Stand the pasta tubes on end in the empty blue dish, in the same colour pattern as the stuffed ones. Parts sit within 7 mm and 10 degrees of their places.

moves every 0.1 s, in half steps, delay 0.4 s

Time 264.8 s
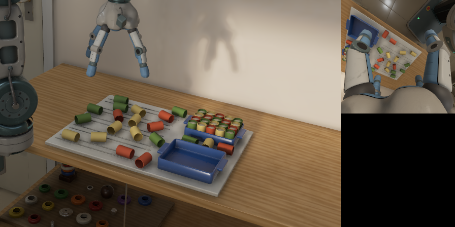C526 R474609553500600500419500558160t500407658i593500658m500593658r407500658e416554512

hold
B499500498
B497500492
B495500483
B493500473
B490500465
R500500498 B488500459
B486501452
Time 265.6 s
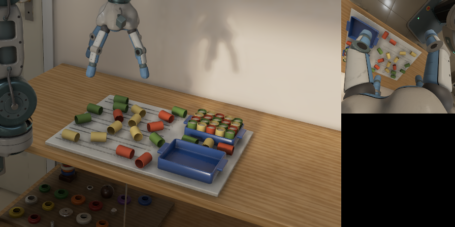C526 R475609549500600500420500560160t500407658i593500658m500593658r407500658e415554510

B484501446
R500500498 B482501440
B480501436
B479501430
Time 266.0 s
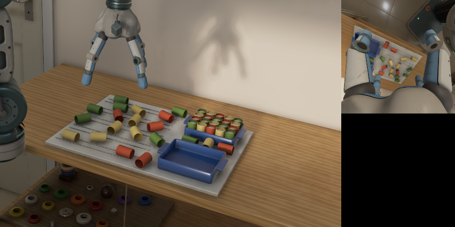C526 R476609531500600500428500570160t500407658i593500658m500593658r407500658e412554500

B478502427
R500500500 B477502423
B477502422
B476502421
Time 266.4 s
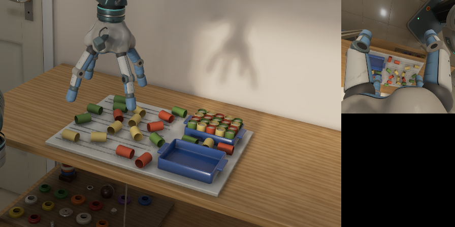C526 R472609502500600500443500582160t500407658i593500658m500593658r407500658e403554485

R500500500 B476502421
B476502421
B477502422
B477502425
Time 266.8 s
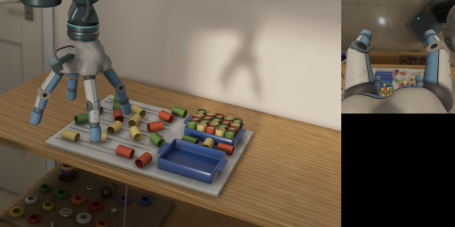C526 R461609469500600500465500594160t500407658i593500658m500593658r407500658e389554468

B478502428
B479502432
B481502437
B482501443
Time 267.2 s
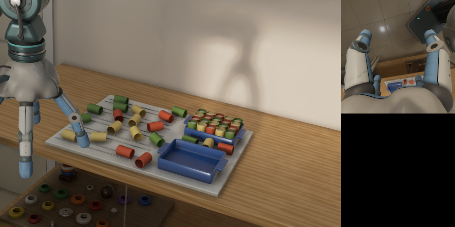C526 R441609439500600500489500599160t500407658i593500658m500593658r407500658e372554456

R502498502 B484501448
B486501453
B488501459
B491501468
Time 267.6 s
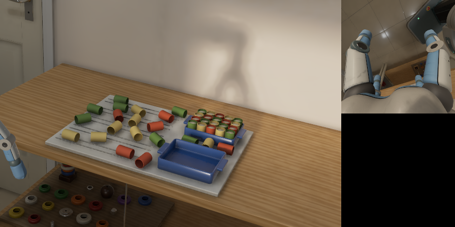C526 R420609419500600500509500600160t500407658i593500658m500593658r407500658e355554449

R500500502 B493501476
R502500502 B495501484
R502498502 B498501491
B503501497
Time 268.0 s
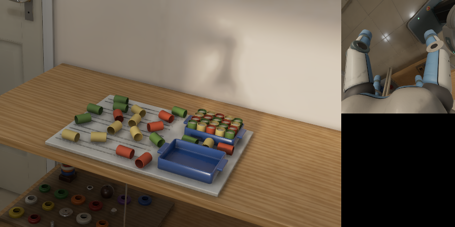C526 R404609408500600500522500598160t500407658i593500658m500593658r407500658e345554447

B511501499
B522501499
B533501496
B542500493
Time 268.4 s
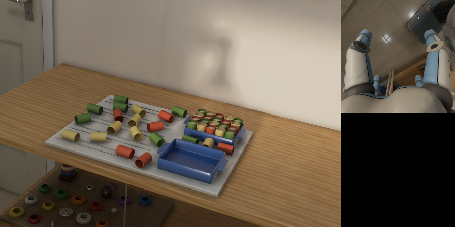C526 R401609407500600500525500597160t500407658i593500658m500593658r407500658e343554447

B549500493
B556500494
B561500495
B564499494
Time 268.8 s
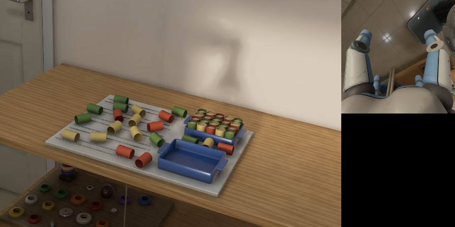C526 R415609404500600500524500597160t500407658i593500658m500593658r407500658e356554443

B564499495
B563499496
B561499498
B556499498
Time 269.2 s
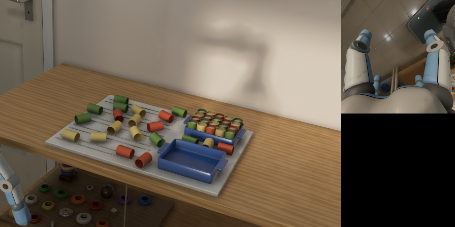C526 R441609397500600500525500597160t500407658i593500658m500593658r407500658e382554437

B549499499
B542499499
B533499500
B523499501
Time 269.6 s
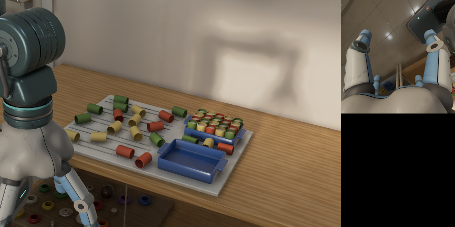C526 R467609389500600500526500597160t500407658i593500658m500593658r407500658e408554430

B512499501
B503499503
B500499509
B501499516
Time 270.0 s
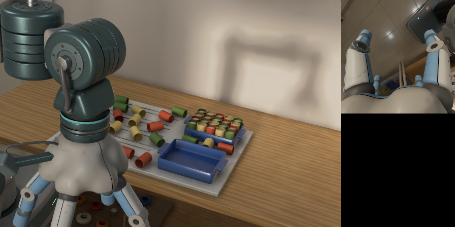C526 R481609385499600500526500597160t500407658i593500658m500593658r407500658e423554426

B503499523
B503499529
R500500502 B504499536
B505499542
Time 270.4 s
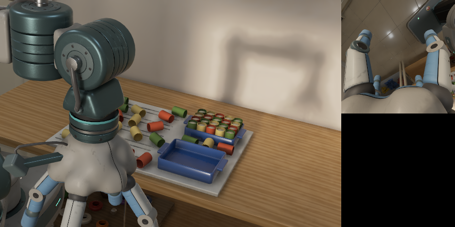C526 R484609386500600500524500597160t500407658i593500658m500593658r407500658e424554426

B506499548
B507500554
B507500559
R502500500 B508500564
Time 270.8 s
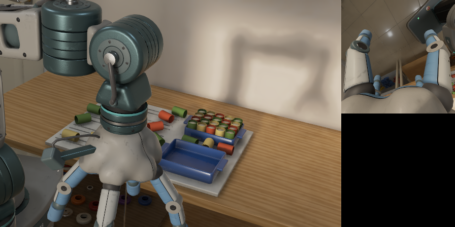C526 R494609395500600500514500599160t500407658i593500658m500593658r407500658e431554428

B509500569
R502500502 B509500573
B509500577
B510500579
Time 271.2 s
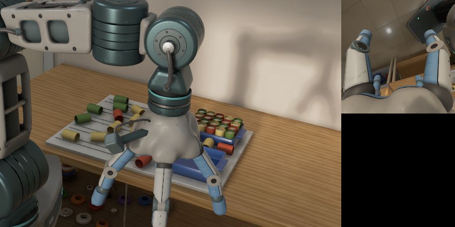C526 R509609412500600500496500600160t500407658i593500658m500593658r407500658e441554433

B510500582
B510500584
B511500585
B511500585
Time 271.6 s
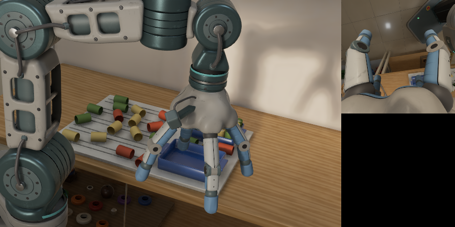C526 R523609438500600500473500596160t500407658i593500658m500593658r407500658e452554443

B511500585
B511500584
B510500582
B510500581
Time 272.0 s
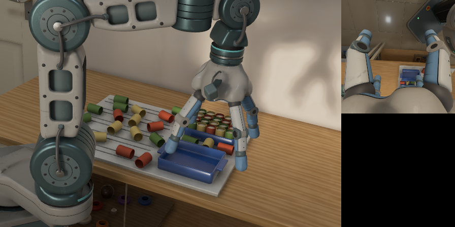C526 R532609468500600500450500587160t500407658i593500658m500593658r407500658e462554456

B510500577
B509500573
B509500569
B508500564
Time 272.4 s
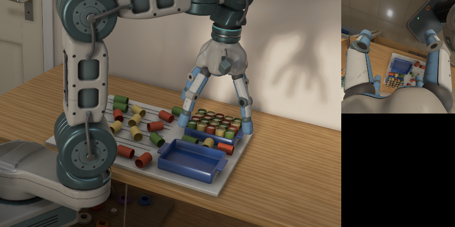C526 R533609500500600500430500572160t500407658i593500658m500593658r407500658e468554470

R500500500 B508500559
B507500553
B506500547
B505500541
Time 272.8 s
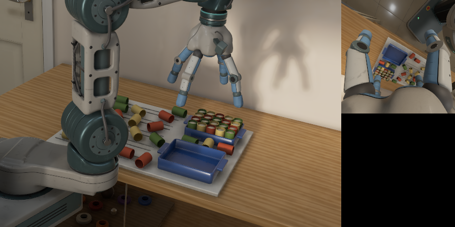C526 R527609526500600500417500556160t500407658i593500658m500593658r407500658e470554483

R500500498 B505500533
B504500526
B503500518
R502500498 B502500511
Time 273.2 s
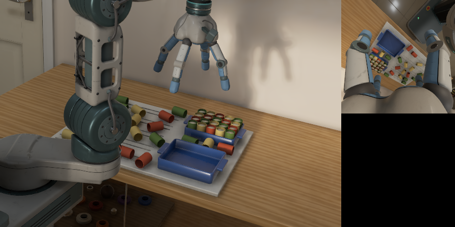C526 R520609543500600500410500543160t500407658i593500658m500593658r407500658e470554493

hold
hold
hold
Ri502500499r498500499 B500500500
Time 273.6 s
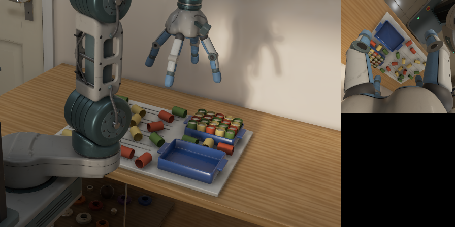C526 R517609550500600500407500537160t500407658i593500658m500593658r407500658e470554497

Ri510500495r490500495
Ri519500490r481500490
Ri519500490r481500490
Ri520500487r480500487
Ri514500490r486500490
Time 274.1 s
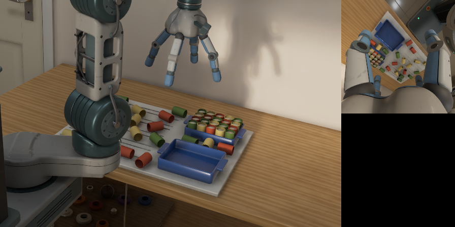C526 R517609550500600500407500537160t500407658i595500657m500593658r405500657e470554497

hold
Ri506500495r494500495
hold
Rt500512500m500488500
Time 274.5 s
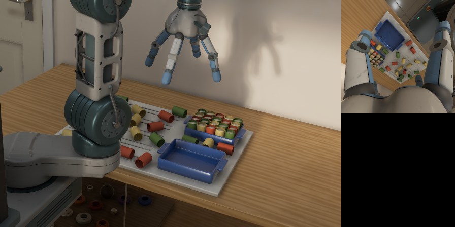C526 R517609550500600500407500537160t500407658i618500643m500593658r382500643e470554497

R500498504
R500500506t500511500m500489500
R502506508t500510499m500490499
R503510510t500511500m500490500
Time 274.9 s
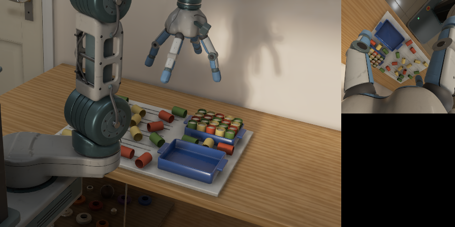C526 R517609550500600500407500537160t500409658i623500639m500591658r377500639e470554497

R503512510t500511500m500489500
R503514512t500512500m500489500
R503516512t500511500m500489500e497500512
R503518514t500511500m500489500e495500514
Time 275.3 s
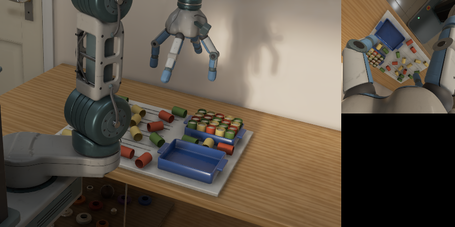C526 R517610552500600500407500537132t500425658i624500638m500576658r376500638e470554498

R501520514t500512500m500489500
R503522514t500512500m500489500
R505524516t500512500m500489500
R503526518t500512500m500488500
